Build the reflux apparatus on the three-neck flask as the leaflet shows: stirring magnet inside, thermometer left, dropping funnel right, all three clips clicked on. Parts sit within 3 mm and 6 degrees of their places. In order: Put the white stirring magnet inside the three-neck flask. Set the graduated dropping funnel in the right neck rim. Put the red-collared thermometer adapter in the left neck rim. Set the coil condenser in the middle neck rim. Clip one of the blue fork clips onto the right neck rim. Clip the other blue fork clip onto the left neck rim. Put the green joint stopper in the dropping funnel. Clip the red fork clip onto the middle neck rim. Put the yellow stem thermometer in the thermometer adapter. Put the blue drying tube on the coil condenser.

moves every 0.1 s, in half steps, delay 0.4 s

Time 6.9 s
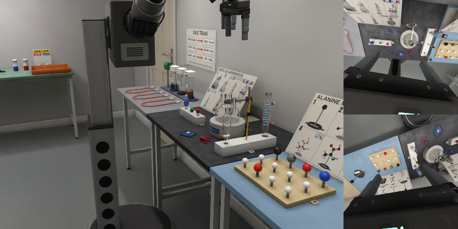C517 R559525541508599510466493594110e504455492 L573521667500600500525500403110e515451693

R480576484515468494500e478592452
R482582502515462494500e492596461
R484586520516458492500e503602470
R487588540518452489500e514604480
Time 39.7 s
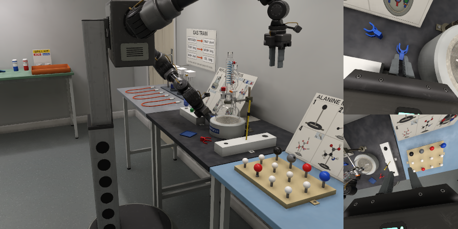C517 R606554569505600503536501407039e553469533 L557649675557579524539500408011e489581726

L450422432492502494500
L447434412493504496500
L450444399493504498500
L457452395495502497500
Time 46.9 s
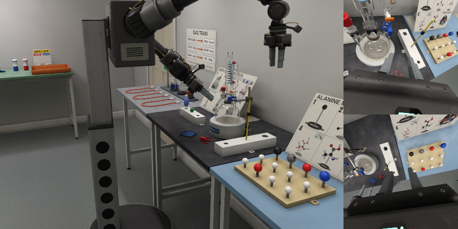C517 R606554569505600503536501407039e553469533 L548601617574563476469500405039e512567709

L433578659570576524500e530392546
L438560682567562529500e522396538
L449536682562546532500e517408533
L456516670555534530500e513418526
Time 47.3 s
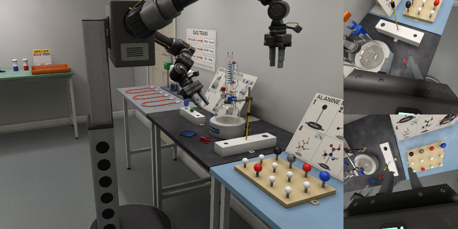C517 R606554568505600503536501407039e553469533 L536615625551576459417531454039e521547720

L467500638543524524500e508434516
L477494597530514519500e504456507
L486494553517506512500e503476505
L497498519e503488497
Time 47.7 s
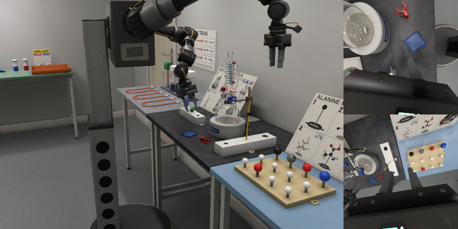C517 R606554569505600502536501407039e553469533 L524625662521596484403522505039e524528728

Le501500496
L500500498
hold
L507502502502500500500
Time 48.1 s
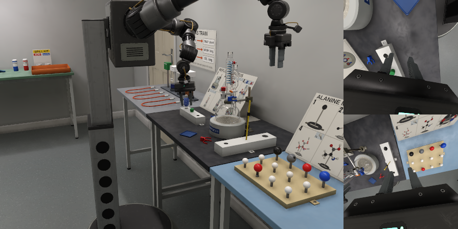C517 R606554569505600502536500407039e553469533 L520625679509600500402509517039e525522730

L525510508504498501500
L549520516511494501500
L576530524517488504500
L595536532524486506497e524506438
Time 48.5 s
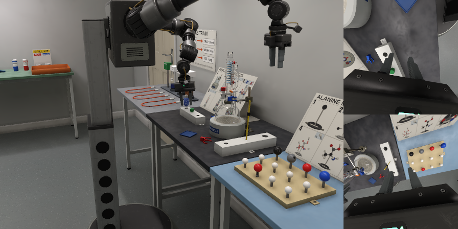C517 R606554569505600503536501407039e553469533 L520625679509600500402509517039e525522729

L604538536530484505500
L606536537532484502500
L601534534530484503500e511548419
L586530532525488502500
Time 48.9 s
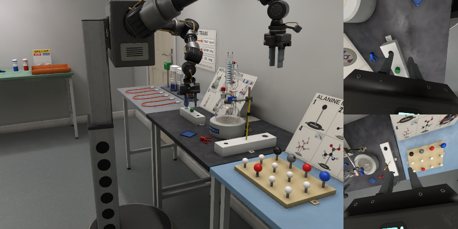C517 R606554569505600502536500407039e553469533 L532630683506599510401505512039e528523722

L564526525518490500500
L545516516512494499500
L520508507
hold
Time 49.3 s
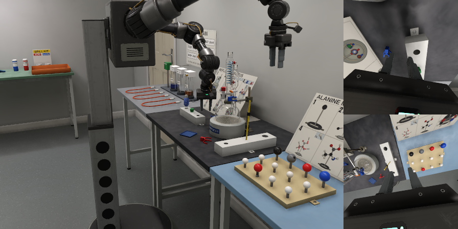C517 R606554568505600503536501407039e553469533 L554637690500595531400500501036e531531705

L500500502
hold
hold
hold
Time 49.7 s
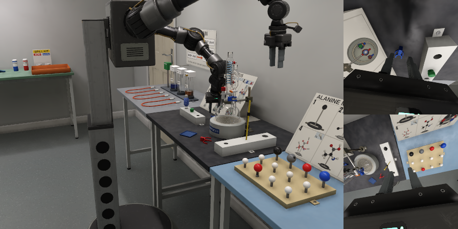C517 R606554569505600503536501407039e553469533 L561640693498593538400499497036e531535698

L500514502
L501528506
L500544508e483544498
L500550510500498498490e481554497
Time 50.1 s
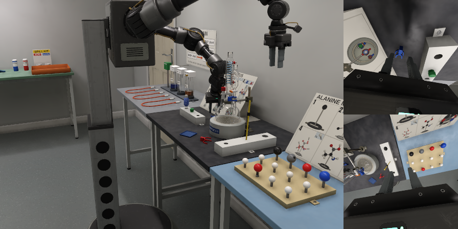C517 R606554569505600502536501407039e553469533 L562640693499593538400500497036e531535698

L499544511e483546496
L500528506e488528495
L499516502
hold
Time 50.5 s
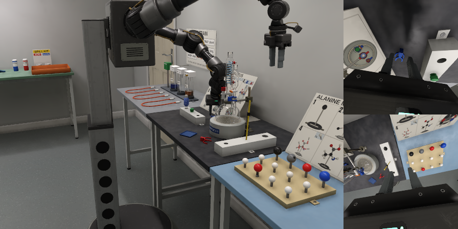C517 R606554568505600503536501407039e553469533 L562647694499593537400500497036e528543697

hold
L500500500500500500474
hold
hold
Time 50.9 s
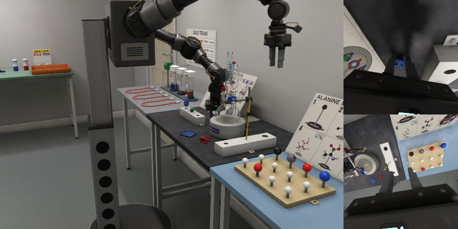C517 R606554569505600502536501407039e553469533 L562652696499593537400501496026e526547696

hold
hold
hold
L500492500
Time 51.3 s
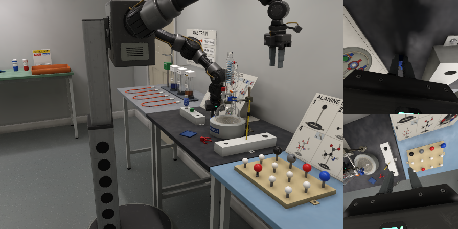C517 R606554569505600502536501407039e553469533 L562652696499593537400501496011e526547696

L500484500
L500474500
L498466499498502500500
L495446487497516503500
L488430470495534503500
L476418444492552502500
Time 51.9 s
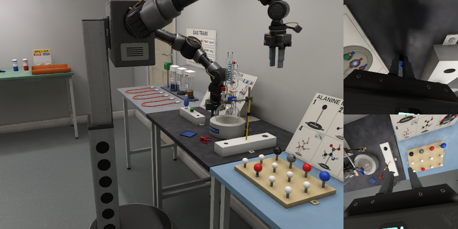C517 R606554569505600503536501407039e553469533 L562650696499593537400501496011e527545698

L461414425492564502500
L451412413494574501500
L453416411496576501500e518416481
L462418404500578498500e519410454
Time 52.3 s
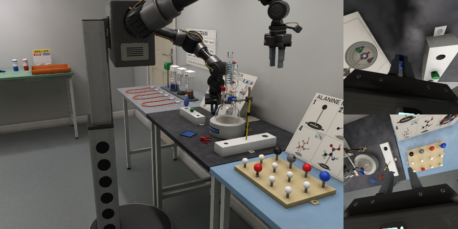C517 R606554569505600502536501407039e553469533 L560638691504594535401500513011e530533706

L473420402503576497500e517414436
L495426398505568495500
L515436403507558494500
L523452420505538497500
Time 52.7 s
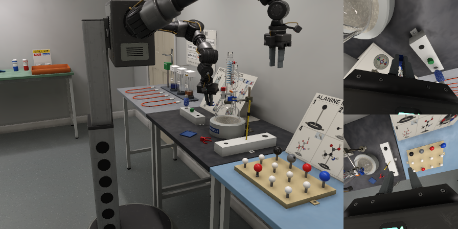C517 R606554569505600502536501407039e553469533 L551620674520595524421502561011e533516703

L523468445501520498500
L517484469500508498500
hold
L500500500
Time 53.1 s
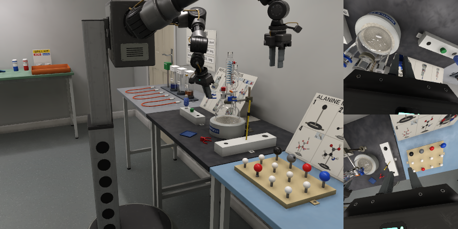C517 R606554568505600503536501407039e553469533 L551606653533593516457500590011e535505690

hold
hold
hold
L507500502
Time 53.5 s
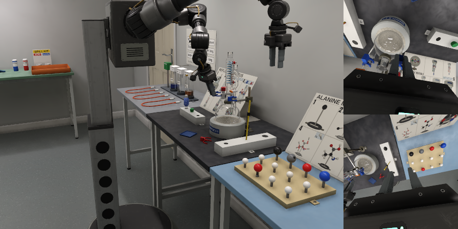C517 R606554569505600502536501407039e553469533 L554603648535593514462500592011e535504687

L514502507
L516504508
L517506510
L516506508
L518508508
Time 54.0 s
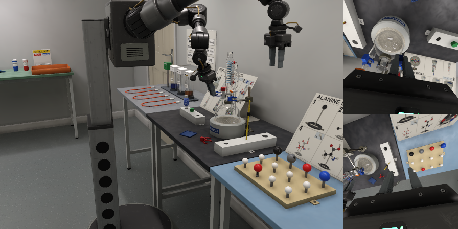C517 R606554568505600503536501407039e553469533 L555603648535593514462500592011e535504688

L520504507
L523498511
L528498514
L528500512
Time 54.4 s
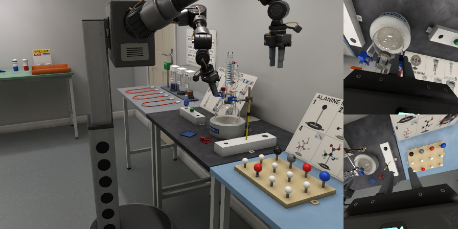C517 R606554569505600502536501407039e553469533 L558604650535593514461500592011e535505689

L530500513
L530500513503498495500
hold
hold
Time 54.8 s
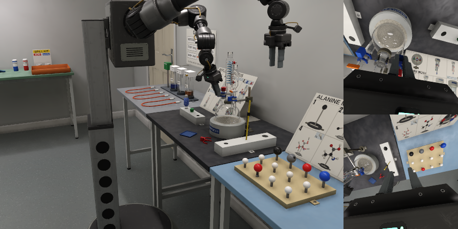C517 R606554568505600503536501407039e553469533 L561604651533593513462500592011e535505691

L515502509
L505502503
L498502500
L496500499
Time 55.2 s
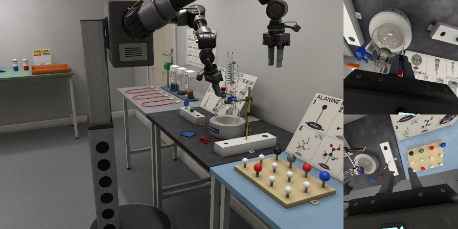C517 R605554568505600503536500407039e553469533 L561604651532594513462500592011e534505691

L494500500
hold
hold
hold
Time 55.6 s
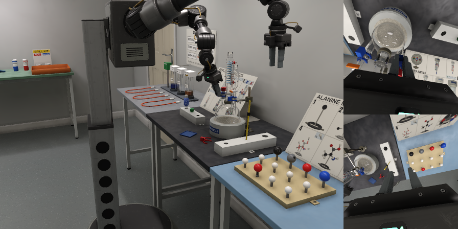C517 R607554569505600502536501407039e553469533 L561604651534593514461500592011e535505690

L496500499500500500515
L498500499
Le500494492
R496502501498498500500 L498498500
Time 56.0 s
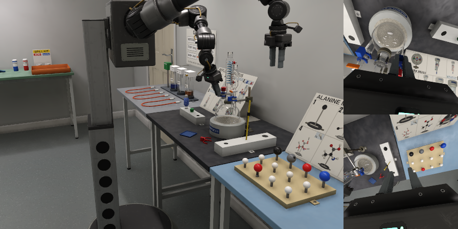C517 R607554569505600502536501407039e553469533 L561604651535593514461500592011e535505690

R483520513498490499500e506518490
R463544526495476495500e508530484 L500498500
R446566538492462494500 L491494496
R432580548488450493497 L479486491
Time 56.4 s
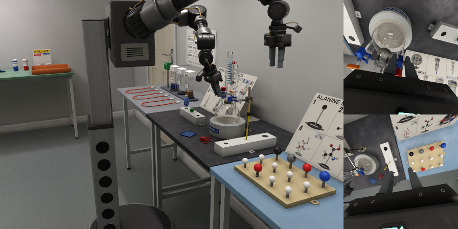C517 R606554569505600502536501407039e553469533 L561604651534593514461500592026e535505690

R422586550486442493500e521534519 L470476489
R417590554484434494500 L465472490498498500503
R419590553482432494500e535556549 L459482508490484500500
R422588552480430495500e537560565 L453498534482468502506e496492550
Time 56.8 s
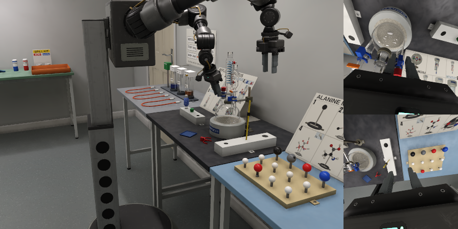C517 R598565574508600499554495416039e555475532 L560603650534593514461500592026e534503689

R423590554478428495500 L455524569472452503500e495514594
R421588557477428498500 L463544592464440505505e485538636
R421586557475430498500 L466556601459432508500e470554660
R421588555473430500500 L467556599460430512504
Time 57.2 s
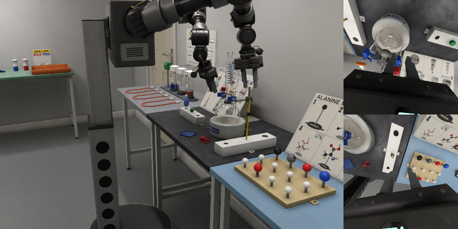C517 R581583585515598492586483451036e562485542 L552599650534593513454504589032e534500693

R422590550471430501500 L466554595462428514500
R421592549471432501500 L465554591465426517504
R421592549470434503500 L461552592466426519500
R424590552470438505500 L462550594468428520500
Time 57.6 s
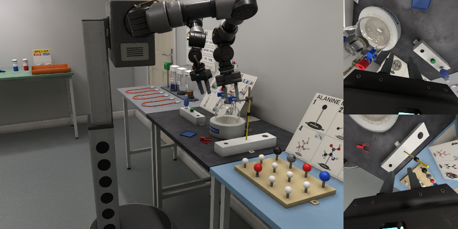C517 R565602596524596485597477504036e567498568 L544608669526597501421521557041e528509723

R428590551472444505500 L460550595470434522500e398540604
R434586548476452504500 L464546585476444520500e409530581
R443572537480462503500 L470536569482456517500e428518557
R459552527486474503500 L479524547488470511500
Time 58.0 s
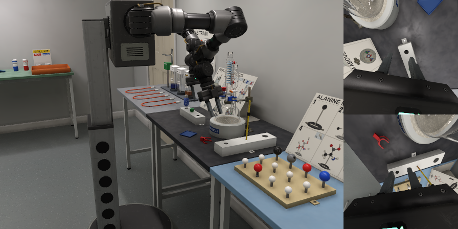C517 R549621607531593478583485554036e560519598 L537619688517598488402518504045e510522752

R479530514492486502500 L488514526495484505500
R495510503
hold
hold
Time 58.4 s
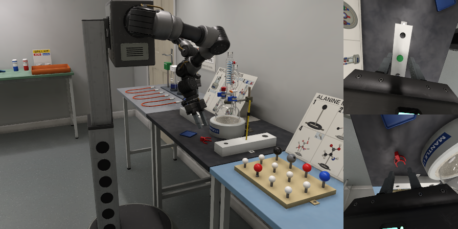C517 R536638616536589473562498579036e547535615 L530627705511597477406502465045e494526765

hold
hold
R501514498 L500514498
R505530497e500528485 L501530496
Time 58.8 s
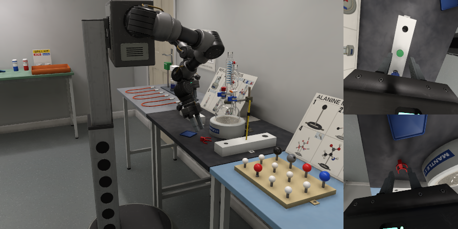C517 R534640617537589473559501581036e546536617 L529629707510597476408500461045e493527766

R509544494e500546473 L503544495
R511548493502500500490e500544473 L504548493500502500493
R507540494e497536478 L503542495
R503528495e498528482 L501532496
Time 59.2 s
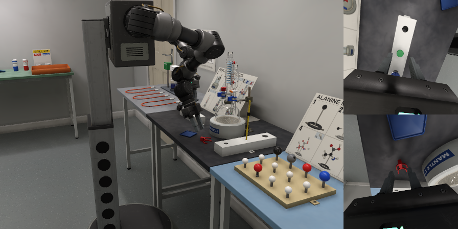C517 R534642617537589473559500581036e546539615 L529631706510597476408500461045e494529765

R501514498 L500516498
hold
R500500500
R498500500500500500474 L500500500500500500481
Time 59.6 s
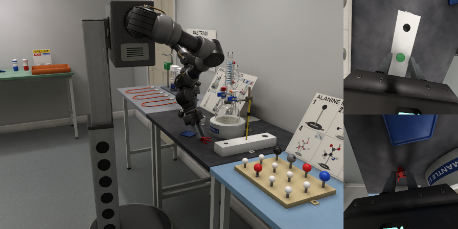C517 R536651616537589473559500581026e545547611 L530640705510597476408500462038e495534762

hold
hold
hold
L500500500500500500494
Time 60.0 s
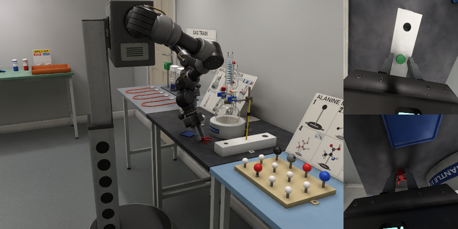C517 R536652616537589474559500581026e545547610 L530641705510597476408500462031e495535762

hold
hold
hold
R500492500
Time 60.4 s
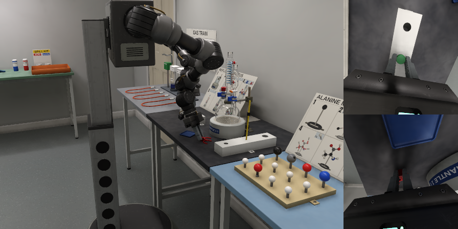C517 R536652616537589474559500581011e545547610 L530641705510597476408500462023e495535762

R500484500
R502476500
R502466500500498502500
R506444507501484504500
R512422516501468506500
R519400526502448508500
R525386535504434507500
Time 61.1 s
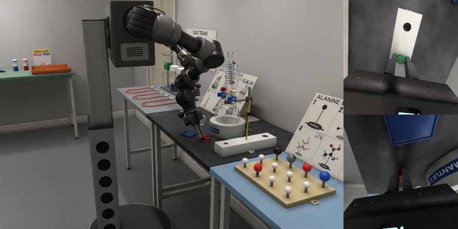C517 R536649616537589474558500581011e547544610 L530641705510597476408500462023e495535762

R531380542503426503500
R538382546502424500500
R549394549501426496500
R560410549502434491500
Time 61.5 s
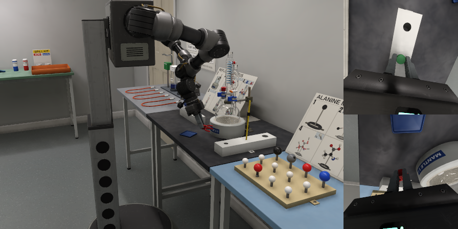C517 R539631620539591486534500594011e554525609 L530641705510597476408500462023e495535762

R558436541502450491500
R549458529500466494500
R527480516
R510492508500494498500
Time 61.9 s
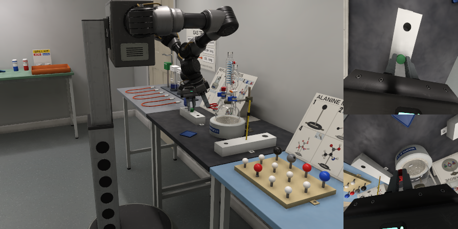C517 R548608630541591508481499598011e560504599 L530641705510597476408500462023e495535762

hold
hold
R507502502
R516502506502500500500
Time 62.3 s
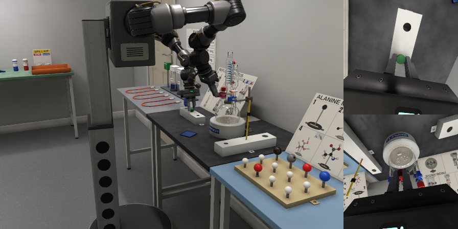C517 R556600635542589517462500592011e563499591 L530641705510597476408500462023e495535762

R521504509
R521504509
R519508510
R518508508
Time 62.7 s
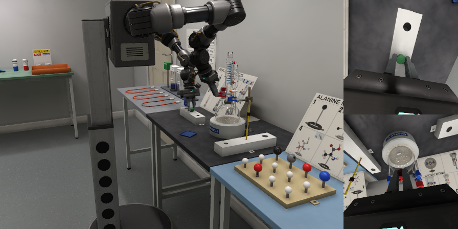C517 R557600636542589517461500592011e563500591 L530641705510597476408500462023e495535762

R523504509
R530498511
R532498513e501494496
R528500512e494472510
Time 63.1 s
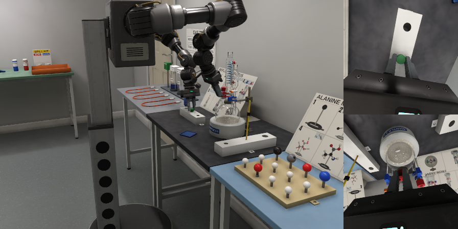C517 R561601638542589518461500592011e564501589 L530641705510597476408500462023e495535762

R530500511e492474518
R530500511 L500504500499500502500
hold
hold
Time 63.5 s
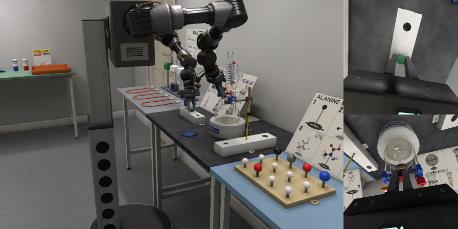C517 R565601639541590518461500592011e564499588 L530641705511597477408501462023e495535762

R516502506
R504502501
R500502500
R496500499
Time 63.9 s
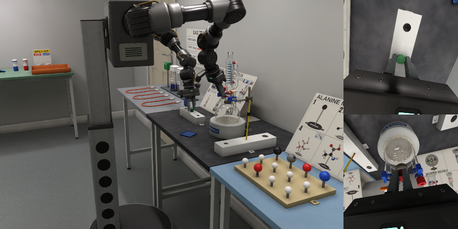C517 R565601639540590518461500592011e563497589 L530641705511597477408501461023e495535762

R495500497 L500500500
hold
hold
R498500499500502498515 L500490500
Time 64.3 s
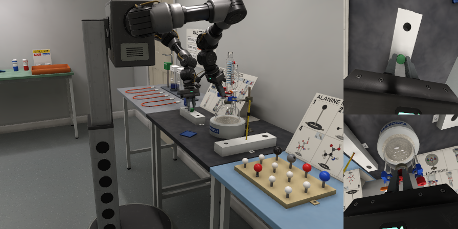C517 R565601639542589518461500592011e563497590 L530641705510597476408500462023e495535762

L500478500
R500500498 L500464498
L501454496
L508444484
R500498500 L516432467
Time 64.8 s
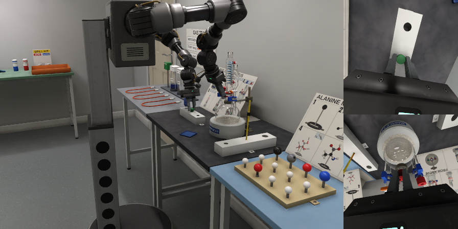C517 R565601639542589518461500592012e563497590 L530640705510597476408500462023e495534762

R491494496 L523424445e544454477
R479486491 L526422432e556454461
R470478487 L528422423e561452454
R467476482502502501500 L527422419e560452450
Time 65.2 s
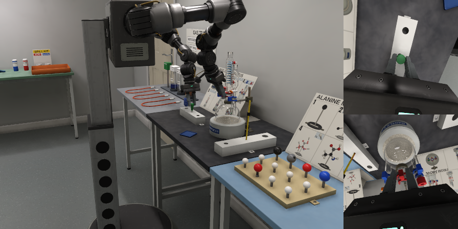C517 R565601639543589517462500592026e563497591 L531630703510597476408500461023e496527763

R472490464509510504500 L525422419e558450444
R482508443518522508500 L525422418
R493528423528532512500 L527422417
R499538416533536515500e531580346 L526424415
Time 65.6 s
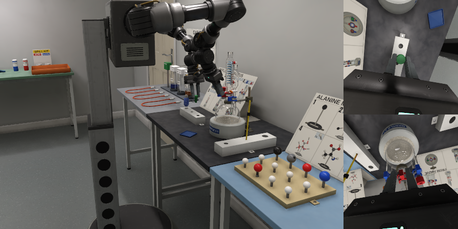C517 R560598637543589518462500592026e562493592 L536614689510597476408500462023e508517754

R499534424528530512500e519582347 L524424416
R498524443518520508500 L525422418
R498510474509510504500 L522422422
L523420426
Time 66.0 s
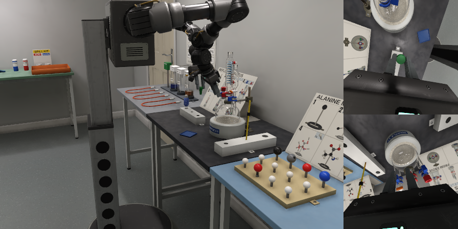C517 R557601625541588524478484596026e567502572 L541597673510597476408500462023e519507741

L525420428e521438427
L529420425e516438424
L532422422e511442427
R499502496 L536422423
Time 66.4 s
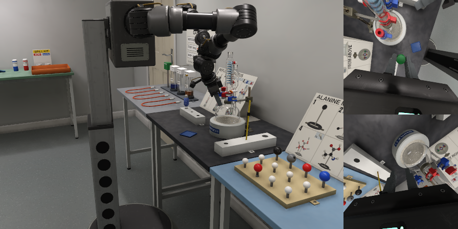C517 R557605615539587529492471595026e567509556 L547581655510597477408500462023e526495727

L547422431
L560428442
L577448462
L588468482
